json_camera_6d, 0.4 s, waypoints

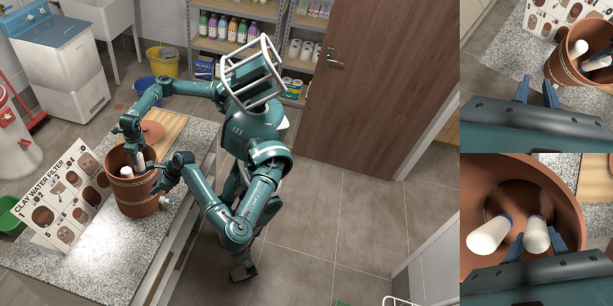R -407 23 1393, -5 68 73, 13 -72 68, 46. L -282 132 1176, -62 52 59, 5 -73 68, 26. Base. Camera 2116, 5 -68 -73
{"right": {"position": [-0.407, 0.023, 1.393], "rotation": [-0.991, -0.126, 0.051, 0.126, -0.718, 0.685], "gripper": 0.046}, "left": {"position": [-0.282, 0.132, 1.176], "rotation": [-0.787, -0.449, -0.423, 0.048, -0.728, 0.683], "gripper": 0.026}, "base": [0.000, 0.000, 0.000]}

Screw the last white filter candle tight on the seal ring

{"right": {"position": [-0.406, 0.023, 1.393], "rotation": [-0.592, -0.613, 0.524, 0.804, -0.405, 0.436], "gripper": 0.036}, "left": {"position": [-0.281, 0.132, 1.176], "rotation": [-0.787, -0.449, -0.424, 0.048, -0.729, 0.683], "gripper": 0.026}, "base": [0.000, 0.000, 0.000]}
